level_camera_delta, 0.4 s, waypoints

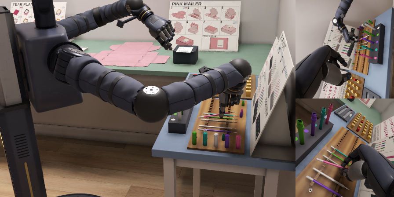R 229 556 1143, -15 99 3, 18 0 98, 0, tips 15 38 124, 17 55 125, 6 43 68, -10 41 61, -21 40 55. L 61 389 1411, 48 87 -1, -41 23 88, 9, tips 15 -30 124, 15 -63 125, 6 -44 74, -10 -40 66, -21 -39 60. Base. Camera 615, -2 39 92, 100 5 0

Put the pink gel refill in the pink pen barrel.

R483458527497486471501t501505498i501496499m500500500r500500499l500500500 L500500500t500500500i500499500m500500500r500500499l501500499 B500500500
